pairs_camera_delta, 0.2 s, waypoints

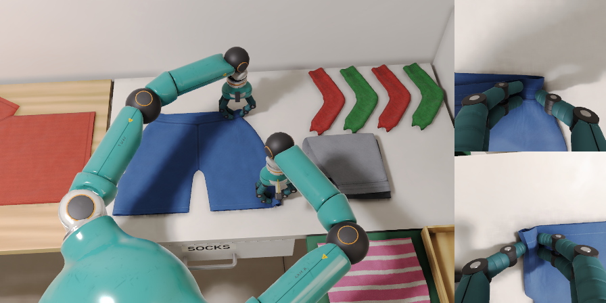R 134 127 1599, 2 59 81, -100 5 -1, 13, tips 0 -14 142, 12 17 144, -12 17 144. L 31 -119 1783, 2 58 81, 100 -4 1, 17, tips 0 16 143, 12 -18 145, -12 -18 145. Base. Camera 1377, -2 -60 -80

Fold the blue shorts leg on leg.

R: position x=-2 y=+2 z=+1 rotation rx=-0.1 ry=+0.1 rz=-0.1 grip=-13 thumb thumb_x=+0 thumb_y=+15 thumb_z=-6 index index_x=+0 index_y=-13 index_z=-5 middle middle_x=+0 middle_y=-14 middle_z=-4 | L: position x=-2 y=+2 z=+3 rotation rx=+0.0 ry=+0.1 rz=-0.1 grip=-17 thumb thumb_x=+0 thumb_y=-16 thumb_z=-7 index index_x=+0 index_y=+14 index_z=-5 middle middle_x=+0 middle_y=+15 middle_z=-4 | base forward=+0 left=+0 turn_left=+0.0
